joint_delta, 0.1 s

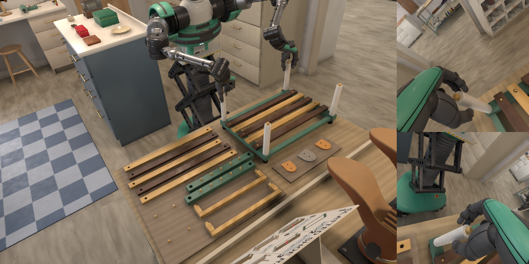R joints 98 33 -96 55 129 -101 -111, 535 -196 182, -1 1 -100, -71 71 1, 32, tips 15 23 124, 24 70 125, 7 71 125, -10 40 66, -22 39 59. L joints 112 29 -113 88 81 -105 141, 537 203 181, 0 0 -100, -4 -100 0, 32, tips 15 -23 125, 23 -70 125, 6 -70 125, -10 -40 66, -21 -39 60. Torso joints 246. Base. Camera 1360 -763 839, -68 35 -65, 53 84 -11

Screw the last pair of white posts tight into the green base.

R506449486448469426379500t500500500i500500500m500500500r500500499l500500500 L514454464423594481592499t500501500i500500500m500500500r500500500l500500500 B500500500
